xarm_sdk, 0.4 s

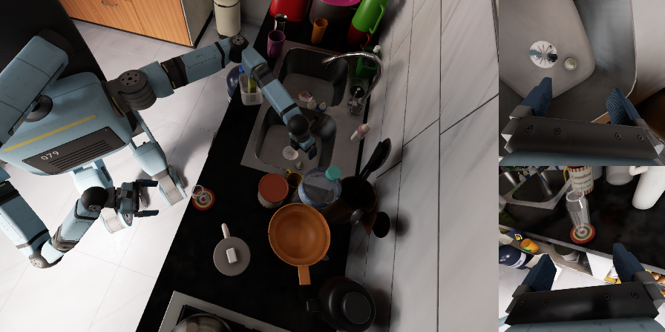R 418 181 1029, 28 84 -47, 95 -32 0, 94. L 465 795 933, 20 26 -94, 96 14 25, 90. Camera 768 356 1871, -33 19 -92, 47 88 1
right.set_servo_cartesian([417.7, 180.9, 1028.9, -179.8, -62.2, 71.1])
right.set_gripper_position(850)
left.set_servo_cartesian([464.9, 795.1, 933.0, 165.4, -12.5, 101.6])
left.set_gripper_position(815)

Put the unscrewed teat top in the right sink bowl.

left.set_servo_cartesian([459.9, 790.1, 986.3, 158.6, -17.3, 103.4])
left.set_gripper_position(850)
